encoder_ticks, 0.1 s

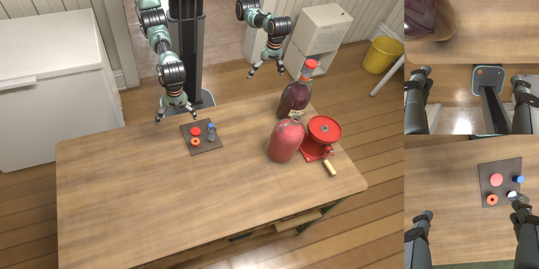R joints 39 -4 61 -4 -100 -88, 613 -199 988, 0 0 -100, 0 100 0, 126, tips 0 -75 146, 12 74 147, -12 74 147. L joints 9 0 106 0 -115 90, 454 239 989, 0 0 -100, 0 -100 0, 126, tips 0 75 145, 12 -74 147, -12 -74 147. Torso joints 880. Base. Camera 1260 -292 1824, -54 17 -82, 25 97 4
2491,1997,2740,2008,913,1049,126,0,-75,146,12,74,147,-12,74,147,2155,2050,3249,2050,741,3072,126,0,75,145,12,-74,147,-12,-74,147,880,0,0,2048

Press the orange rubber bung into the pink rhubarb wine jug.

2492,1998,2739,2008,913,1049,126,0,-75,146,12,74,147,-12,74,147,2155,2049,3249,2049,740,3072,126,0,75,145,12,-74,147,-12,-74,147,880,0,0,2048
